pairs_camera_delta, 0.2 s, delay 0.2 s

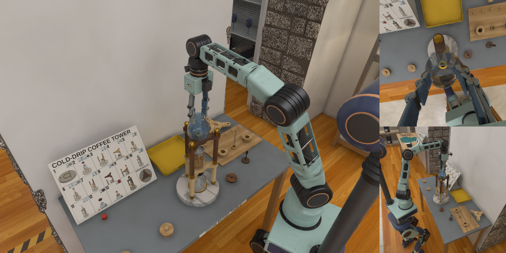R 34 -45 1071, 1 79 62, 71 -44 55, 55. Base. Camera 1846, -1 -78 -62

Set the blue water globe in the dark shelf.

position x=+0 y=+2 z=+2 grip=+12 | base forward=+0 left=+0 turn_left=+0.0
